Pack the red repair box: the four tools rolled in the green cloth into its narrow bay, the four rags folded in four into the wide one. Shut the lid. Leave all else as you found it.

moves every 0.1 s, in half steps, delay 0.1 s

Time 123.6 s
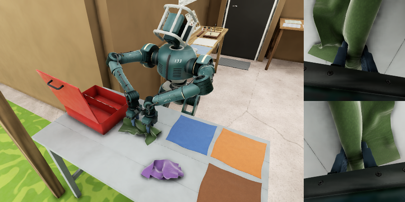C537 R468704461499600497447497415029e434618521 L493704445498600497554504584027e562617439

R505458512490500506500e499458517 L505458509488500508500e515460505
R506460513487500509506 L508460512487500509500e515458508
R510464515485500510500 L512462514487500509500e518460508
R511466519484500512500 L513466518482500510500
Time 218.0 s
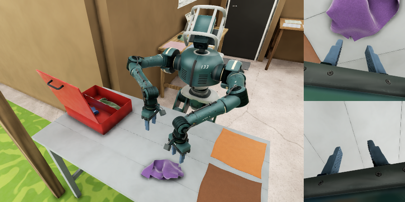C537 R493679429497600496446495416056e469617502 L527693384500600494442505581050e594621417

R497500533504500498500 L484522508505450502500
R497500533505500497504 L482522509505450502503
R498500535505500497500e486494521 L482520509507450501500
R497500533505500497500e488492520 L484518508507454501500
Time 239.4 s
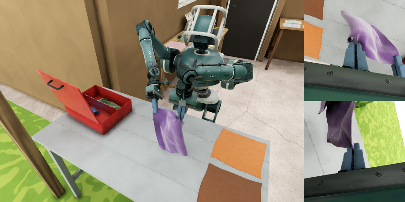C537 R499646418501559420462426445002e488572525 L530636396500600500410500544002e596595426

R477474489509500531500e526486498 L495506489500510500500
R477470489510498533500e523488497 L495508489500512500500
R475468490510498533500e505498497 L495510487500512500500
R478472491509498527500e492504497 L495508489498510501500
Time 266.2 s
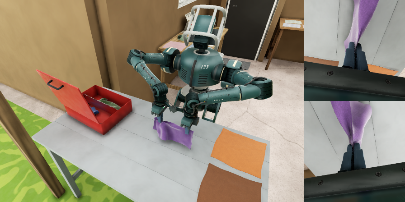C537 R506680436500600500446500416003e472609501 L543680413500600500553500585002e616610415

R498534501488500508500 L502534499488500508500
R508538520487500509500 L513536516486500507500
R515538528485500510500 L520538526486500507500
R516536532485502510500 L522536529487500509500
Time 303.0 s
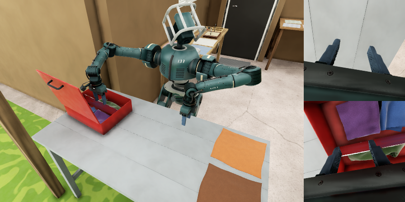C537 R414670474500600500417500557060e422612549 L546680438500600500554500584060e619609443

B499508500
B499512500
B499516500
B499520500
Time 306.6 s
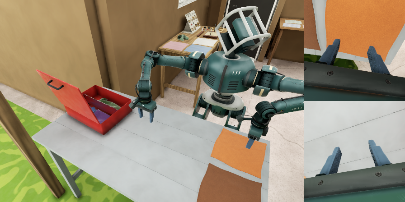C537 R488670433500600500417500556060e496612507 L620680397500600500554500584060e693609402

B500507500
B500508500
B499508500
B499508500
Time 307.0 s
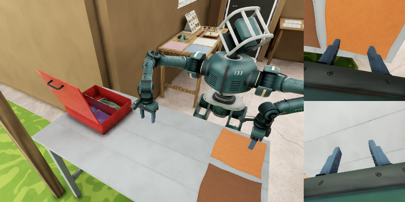C537 R491670431500600500417500557060e499612506 L622680395500600500554500584060e696609400

B499509500
B500510499
B500510500
B499510500
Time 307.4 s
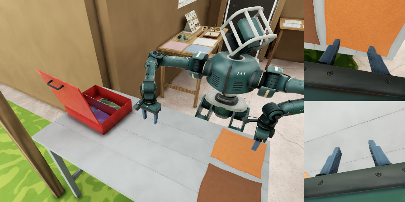C537 R494670430500600500418500557060e503612504 L626680393500600500554500584060e699609398

B499510500
B499511500
B499511500
B499511500
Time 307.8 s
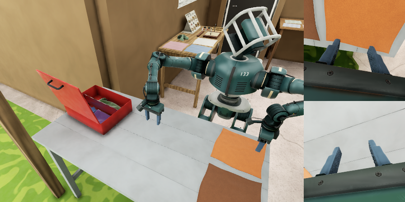C537 R498670427500600500418500557060e507612502 L630680391500600500554500584060e703609396

B500511500
B500511500
B499511500
B499510500
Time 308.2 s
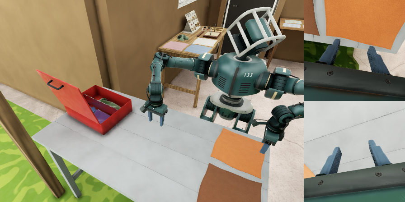C537 R502670425500600500418500557060e511612499 L634680389500600500554500584060e708609393

B499509500
B500509500
B500509500
B500508500
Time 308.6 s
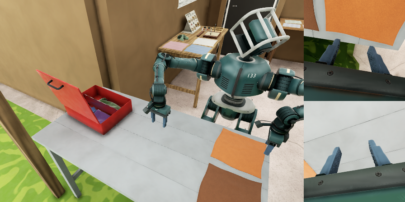C537 R506670423500600500418500557060e514612497 L637680387500600500554500584060e711609391

B499507500
B499506500
B499506500
B500505500
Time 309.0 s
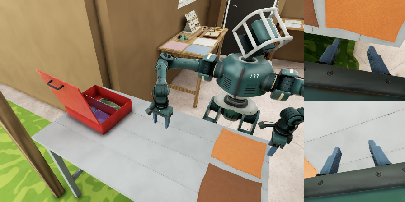C537 R508670422500600500418500557060e517612496 L640680385500600500554500584060e713609390

B500504500
B500503500
B500503500
hold
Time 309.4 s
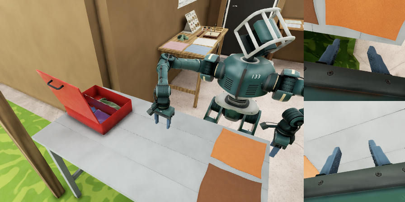C537 R510670421500600500418500557060e518612495 L641680385500600500554500584060e715609389

hold
hold
hold
hold
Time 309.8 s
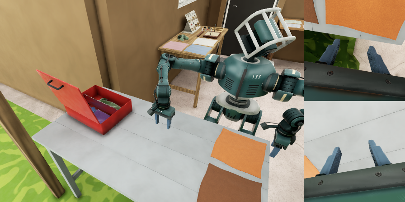C537 R510670421500600500418500557060e518612495 L642680384500600500554500584060e715609389

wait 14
E488502
E462507
E428513
E397519
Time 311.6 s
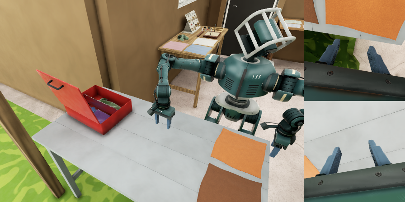C537 R510670421500600500418500557060e518612495 L642680384500600500554500584060e715609389

E378522
E375522
E391519
E423514
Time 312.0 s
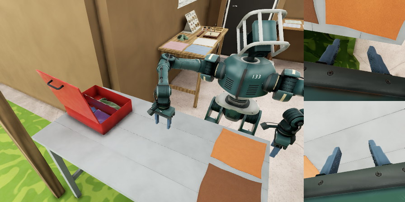C537 R510670421500600500418500557060e518612495 L642680384500600500554500584060e715609389

hold
hold
hold
hold
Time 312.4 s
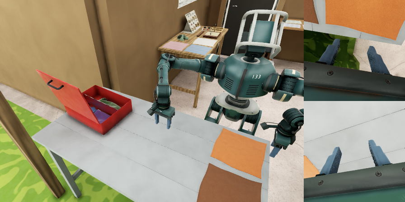C537 R510670421500600500418500557060e518612495 L642680384500600500554500584060e715609389

hold
hold
hold
R541510500500478500500 L498504505
R584520499500456500500 L496510510
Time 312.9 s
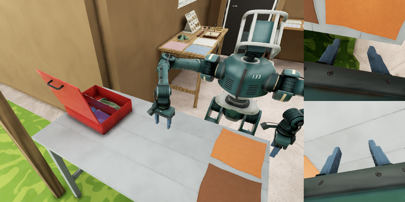C537 R513671420500600500414500552060e518612495 L641680385500600500554500584060e715609389

R604524499500446500500 L497512512
R602524500500446500500e504498490 L496512510
R600524501500446500500e507496482 L494512511
R602524500502446499500e511498474 L494512511
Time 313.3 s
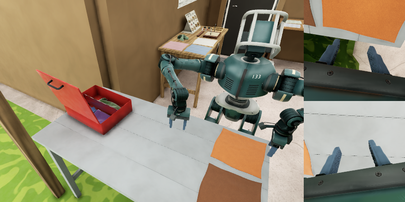C537 R535676420500600500401500514060e519612493 L640683387500600500554500584060e713609388

R602524500502446499500 L496512510
R601524498500448500500 L497512512
R601522498500448500500 L495510513
R602524500500446500500 L494510511e493508494
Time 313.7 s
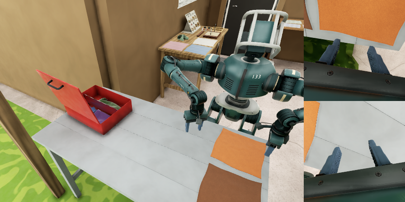C537 R557681420499600500403499474060e522613485 L639686390500600500554500584060e711609388

R600524501499446498500 L496512510e495514493
R601524498499446498500 L496512510e495516493
R600524499502448499500 L497512512
R601524498502446499500e546504439 L495512513
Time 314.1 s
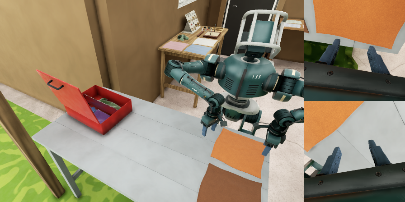C537 R579686420500600500421500439060e529615473 L638688392500600500554500584060e710612386

R602524500500446500500 L494512511
R593520500500452500500 L496510510
R558512499499470498500
R520506500 L499502503
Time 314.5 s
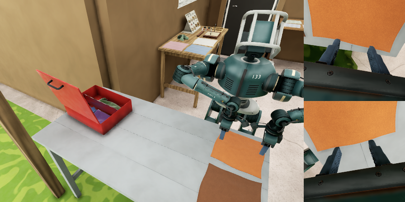C537 R597690420500600500446500416060e538617462 L638690394500600500554500584060e709612386

hold
R498500501500500500500
R500504500 L500504500
R504526500 L500528504
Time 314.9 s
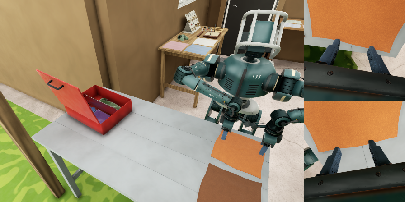C537 R597690420500600500446500416060e538617462 L637690394500600500554500584060e708613385

R508552503 L498554510
R510566504 L497566512
R510564504e511528485 L497564514
R507548501 L498546510e489532489
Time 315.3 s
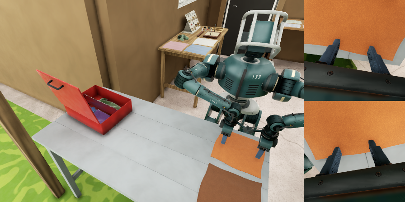C537 R600703421500600500446500416060e540623459 L637703397500600500554500584060e704618383

R503530501 L500528504e493530494
R500518500 L500518500499498498500e496520495
R500512500 L500514500e498510496
R500508500 L500508500500500500500e502504499
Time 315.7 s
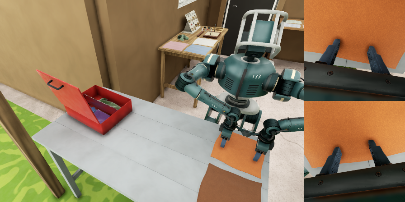C537 R600708421500600500446500416060e541626458 L637708397500600500554500584060e703622382

hold
hold
hold
R500504500500500500495 L500504500500500500494
hold
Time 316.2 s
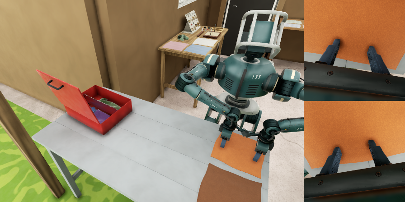C537 R600708421500600500446500416060e541626458 L637708397500600500554500584060e703622382

L500504500500500500490
hold
L501504497500500500509
hold
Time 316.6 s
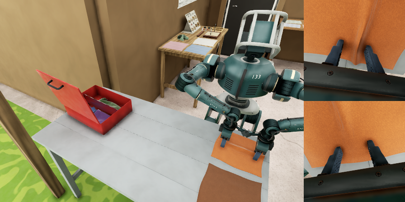C537 R600708421500600500446500416055e541626458 L637708397500600499554500584046e703622382

hold
hold
R500504500500500500496 L500504500502500499496
hold
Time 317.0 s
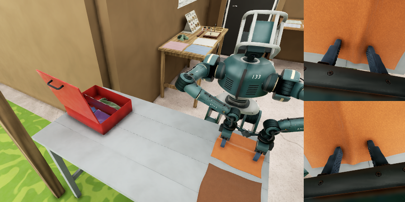C537 R600708421500600500446500416055e541626458 L637708397500600500554500584055e703622382

L503504501500500500500
L503504501
hold
R500504500500500500496 L500504500502500499496
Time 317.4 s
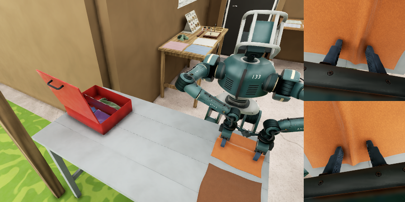C537 R600708421500600500446500416051e541626458 L637708397500600499554500584051e703622382

hold
L500504500500500500500
R500504500500500500496 L502504499500500500496
hold
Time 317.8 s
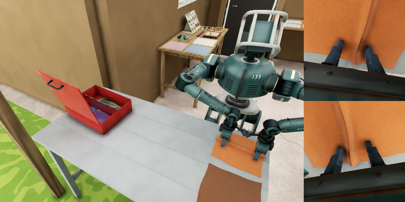C537 R600708421500600500446500416044e541626458 L637708397500600500554500584044e703622382

hold
R500504500500500500495 L500504500500500500496
hold
hold
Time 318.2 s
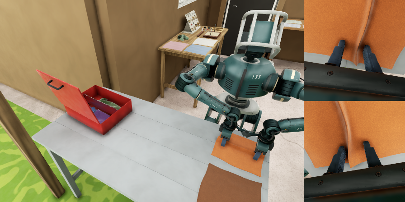C537 R600708421500600500446500416039e541626458 L637708397500600499554500584040e703622382

hold
R498504501500500500492 L500504500502500499490
L500504500502500499490
L502504499500500500500
L502504499500500500503
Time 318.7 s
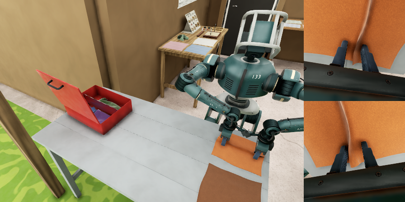C537 R600708421501600500446500416031e541626458 L636708397500600500554500584030e703622382

hold
R500504500501500502492 L500504500500500500490
L500504500500500500490
L502504499502500499490
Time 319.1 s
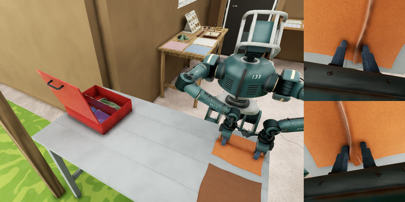C537 R600708421500600500446500416023e541626458 L637708397500600499554500584028e703622382

R497504499
L502504499500500500500
hold
R500504500500500500503
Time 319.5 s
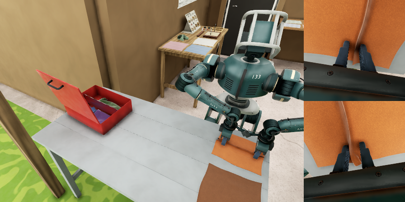C537 R600708421500600500446500416023e541626458 L637708397500600500554500584023e703622382

R500504500500500500493 L502504499500500500494
R500504500500500500490
R498504501500500500490
hold
